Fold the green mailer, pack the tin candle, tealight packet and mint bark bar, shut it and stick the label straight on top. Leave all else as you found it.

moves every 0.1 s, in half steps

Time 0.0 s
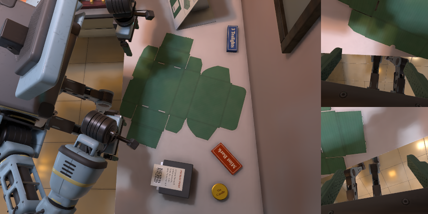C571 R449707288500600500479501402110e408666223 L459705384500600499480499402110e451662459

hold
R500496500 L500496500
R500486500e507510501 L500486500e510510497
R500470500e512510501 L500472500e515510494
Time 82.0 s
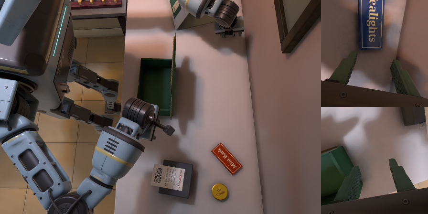C571 R479717300511599500474503403051e431664235 L563739408530593520595472487060e479674428

R482502505 L483500507e500496538 B510499500
R480502506 L482500505 B511499500
R482500505 L484500504 B510499500
R486500503 L486500503 B507499500
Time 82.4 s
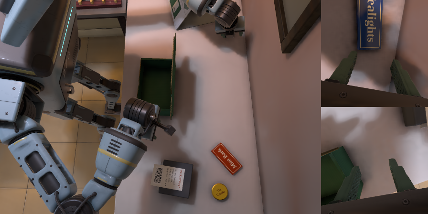C571 R480718300510599500474503403051e434664233 L564739407530593520595473487060e483674435

B504499500
hold
hold
hold
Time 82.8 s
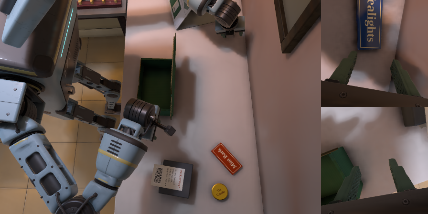C571 R479718300510599500474503403051e435664232 L564739407529593520595473487060e483674436

hold
hold
L498506522509488509500
L495510541517476518500
L495516537516478517500
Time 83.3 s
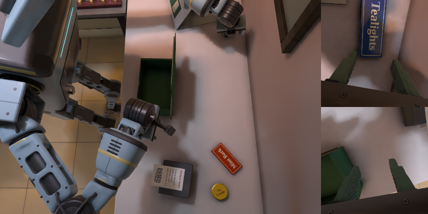C571 R479718300510599500474503403051e435664233 L564740412521594528598480494060e484674429

L495522525510486510497
L496528514506492506500
L497526504
L497516499
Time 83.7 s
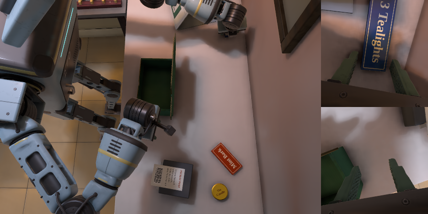C571 R479718300510599500474503403051e435664233 L563745416514593534599485501057e483675414

hold
hold
hold
L500500500500500500497
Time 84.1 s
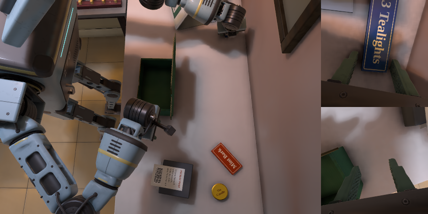C571 R480718300510599500474503403051e435664233 L563746416514593534599485501057e483675414

hold
hold
L500500500500500500497
hold
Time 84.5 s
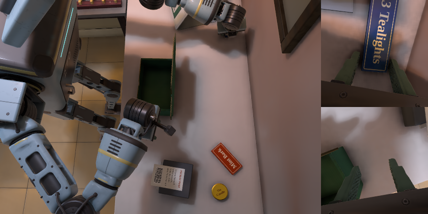C571 R479718300510599500474503403051e435664232 L563746416514593534599485501051e483675414

L502500499500500500497
hold
L499500498500500500497
hold
